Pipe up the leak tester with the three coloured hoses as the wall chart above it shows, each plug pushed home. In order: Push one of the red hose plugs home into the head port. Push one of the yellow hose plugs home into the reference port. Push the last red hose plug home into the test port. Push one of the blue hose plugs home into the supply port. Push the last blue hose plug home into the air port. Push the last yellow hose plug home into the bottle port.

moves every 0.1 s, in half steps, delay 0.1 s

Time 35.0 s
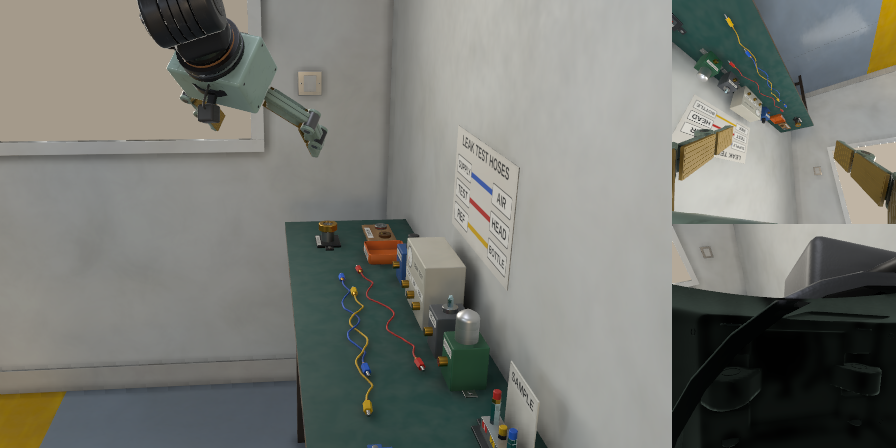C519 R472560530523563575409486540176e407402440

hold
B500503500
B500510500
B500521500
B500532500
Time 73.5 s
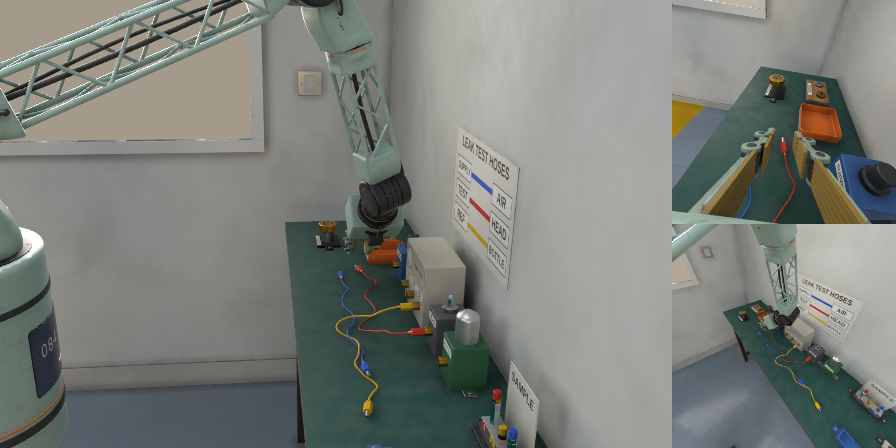C519 R518658659489565575599500515036e487495572

hold
hold
hold
R501504503500502500500
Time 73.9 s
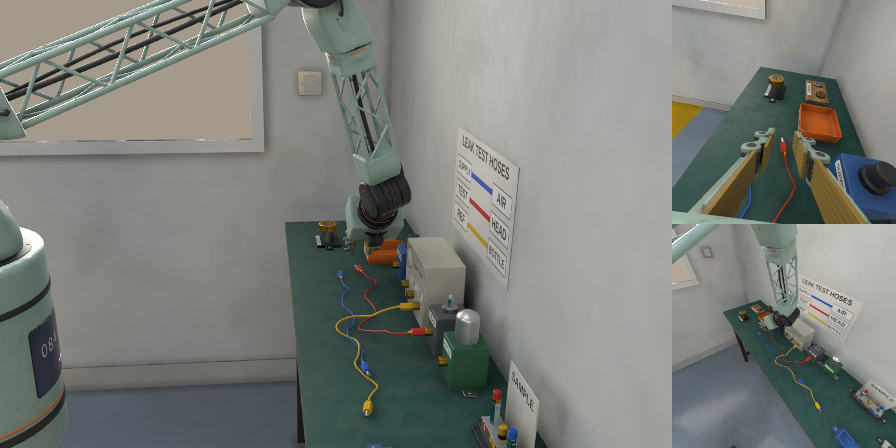C519 R518658659489564576599500514036e487495572

R502512505
R505530510500504500500
R505544515502506501500
R502552518
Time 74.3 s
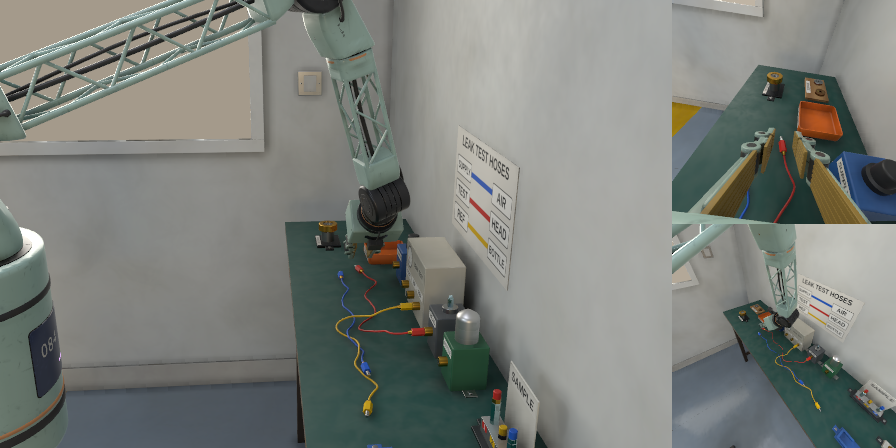C519 R519662660490564576599500512036e487498573

R500552517
R501536513
R500520506
R499506502
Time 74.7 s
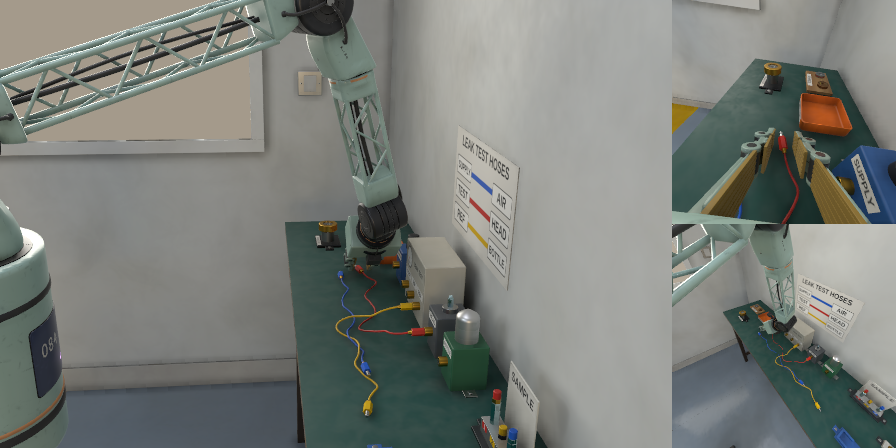C519 R519672664491564577599500511036e489507577

R500502500
hold
R501498498500500500464
R500500500
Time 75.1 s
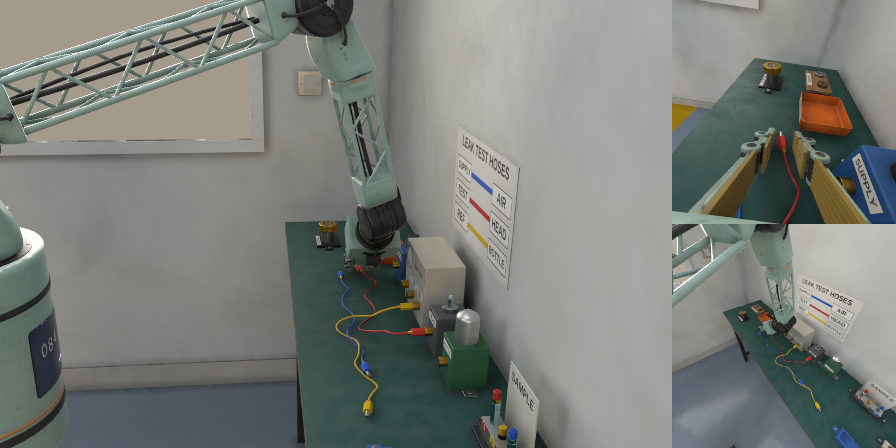C519 R519672664491564577599500511036e489508577

hold
hold
hold
hold
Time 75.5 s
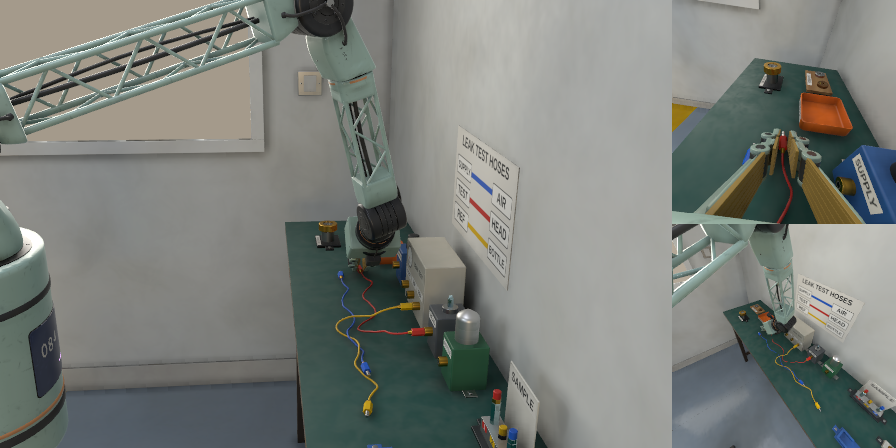C519 R519672664491564577599500511015e489508577

hold
hold
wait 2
R500498500
R501494498
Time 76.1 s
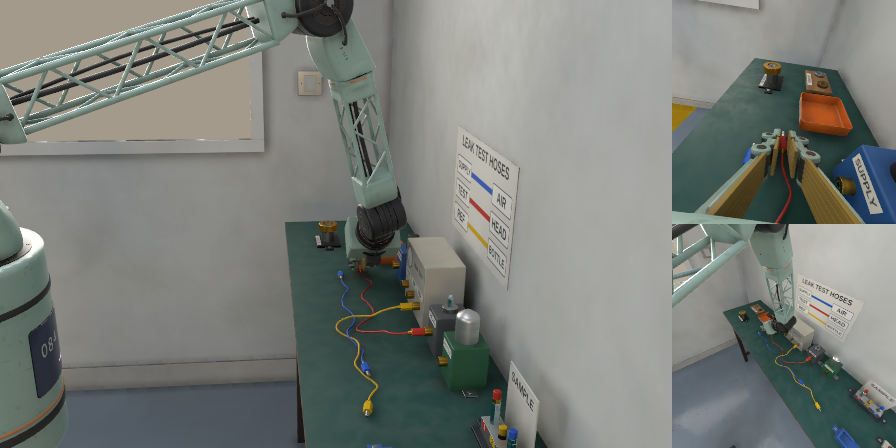C519 R519672664491564577599500511014e489508577

R501482496500504500500
R500470494500508500500
R499460485498516499500
R499458474498526499500
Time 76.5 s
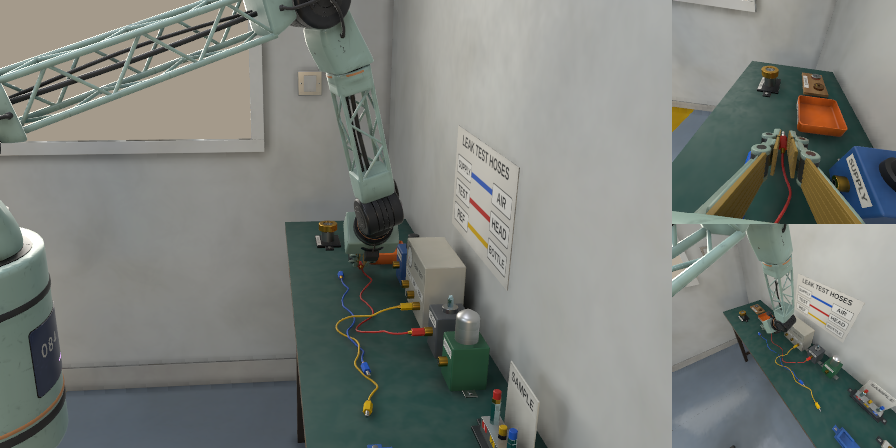C519 R519667663495563577600500507014e488505576

R499464463500536500500
R499472457500544500500
R500484455500548500500
R500494455497548501500
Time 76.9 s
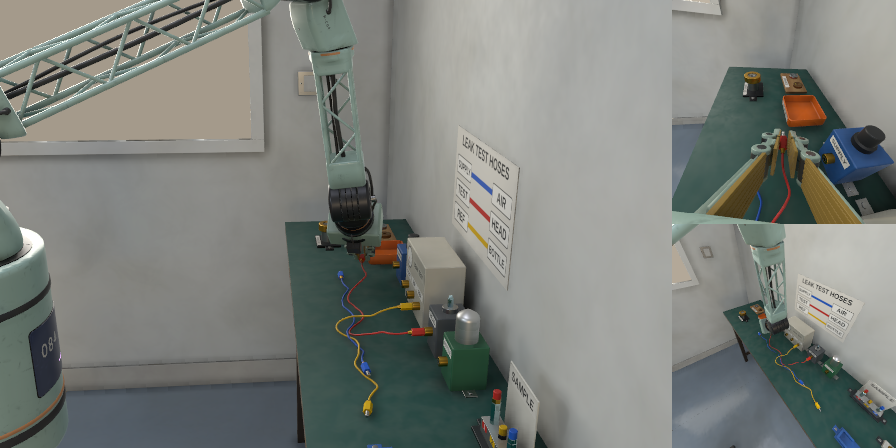C519 R519660655515563576598500480014e483493576

R503500454498550499500
R501502453498552499500
R501502453499554497500
R503504454496554499500
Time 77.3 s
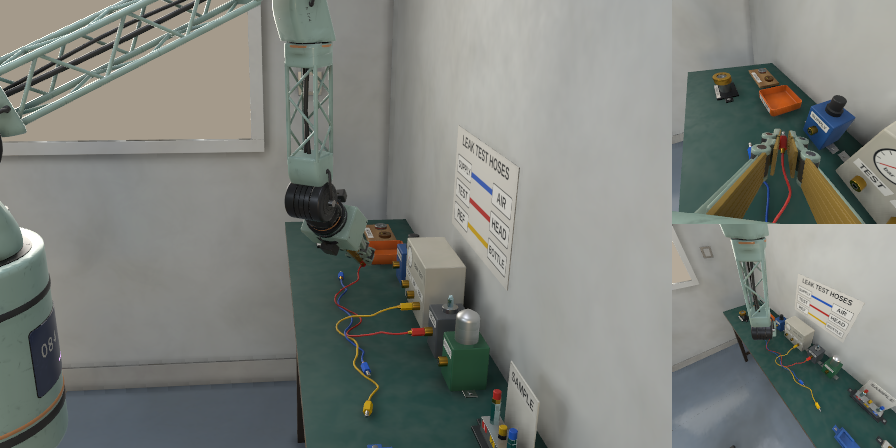C519 R519660645540564566585501448014e478489581

R503502454496554499500
R502500456496554499500
R504500456497556497500
R504502456496556499500
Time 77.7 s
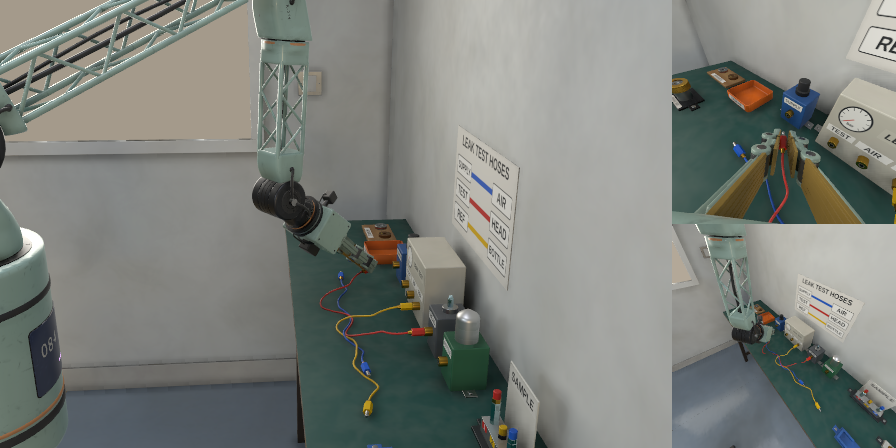C519 R520660635560564548562501421014e469488592

R506500457496556499500
R507500460496556499500
R510500461497554497500
R514502464497550497500
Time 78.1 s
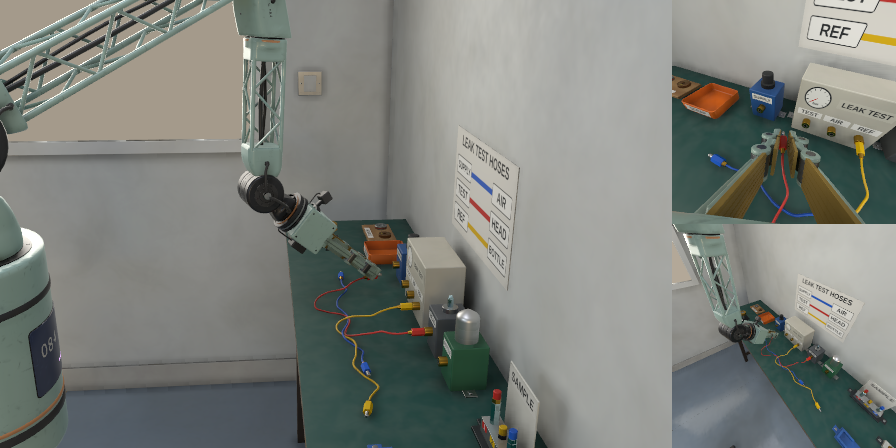C519 R521660626573565523529501404014e459487603

R517504472496540499500
R520508482498530499500
R520510493498518499500
R516512497
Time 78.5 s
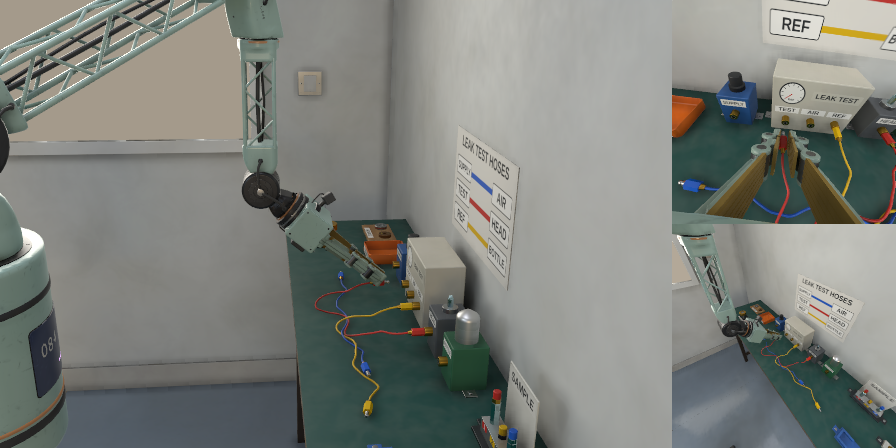C519 R525661620577564503504500400014e453489609

R510508502
hold
R502500501
hold
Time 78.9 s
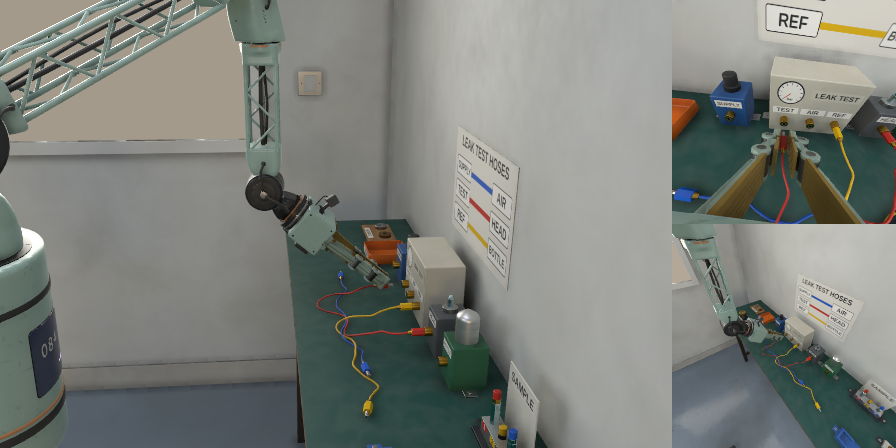C519 R527663620577564502503499400014e454491609

hold
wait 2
R502500501
R506500500
R511500500
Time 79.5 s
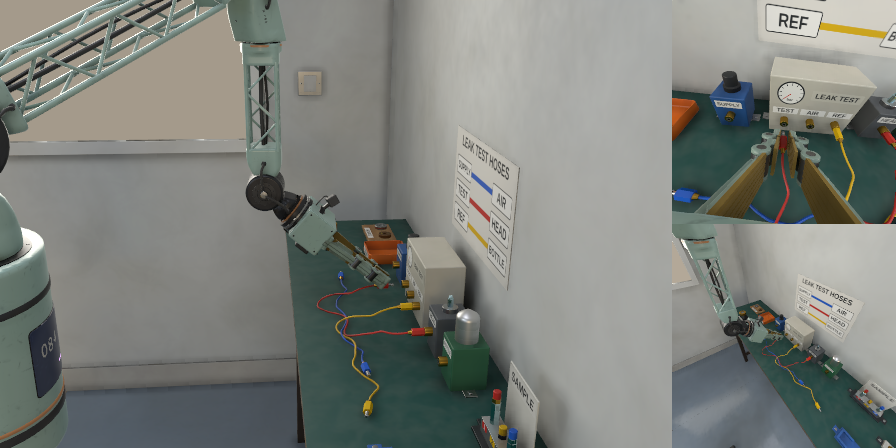C519 R527663620577564502503500400014e454491609

R513500501
R512498502
R512498502
R512498502
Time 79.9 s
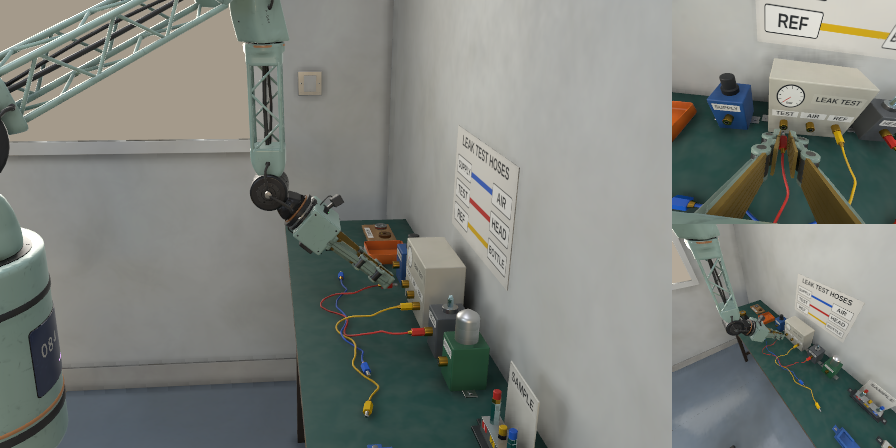C519 R530662620577564502503500400014e455491608

R513500501
R511500500
R511500500
R510500502
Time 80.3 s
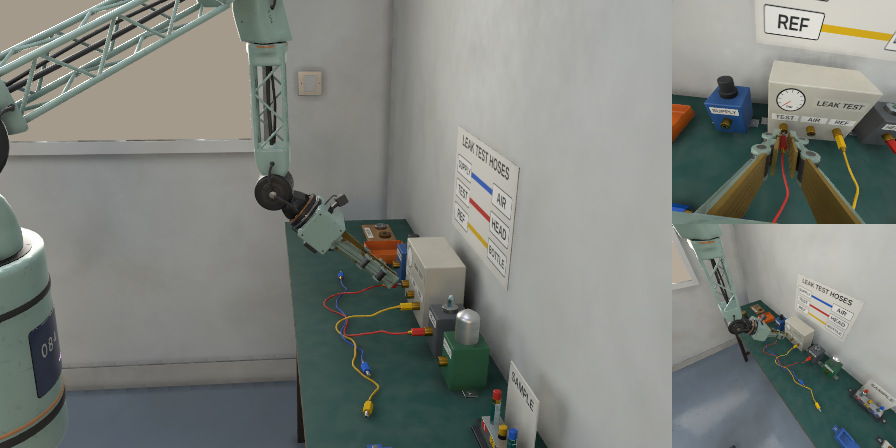C519 R532662620577564502503500400014e456491607

R513500501
R516500502
R518500503
R523502502
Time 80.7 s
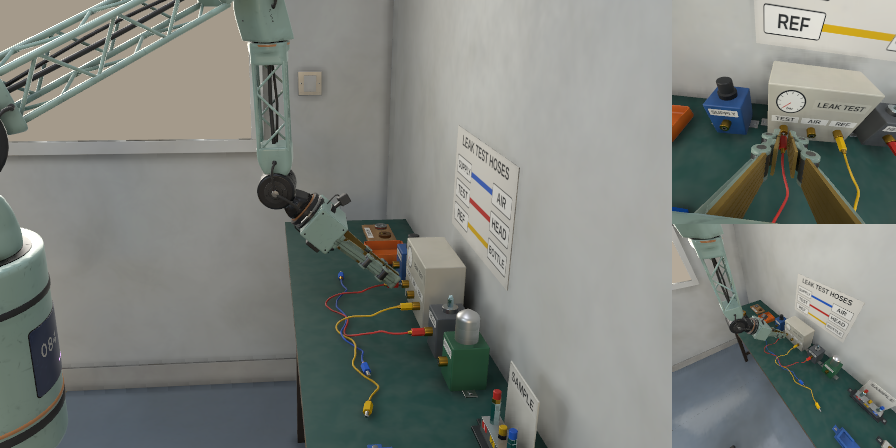C519 R533662621576565502503499400014e457491607

R525502503
R525500503
R529500502
R533500504
